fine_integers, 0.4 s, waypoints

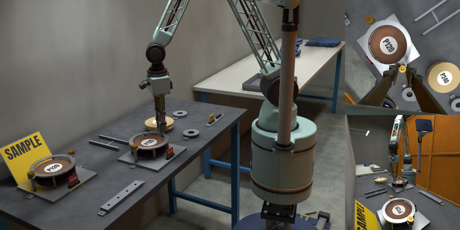R 522 217 957, 0 0 -100, 60 -80 0, 27. Base. Camera -128 1652 1619, 36 -86 -36, -93 -36 -6
52190,21730,95717,-29791,-9908,-22,2655,0,0,0

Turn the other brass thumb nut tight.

52191,21734,95720,-29781,-9915,-9,3783,3,2,-1
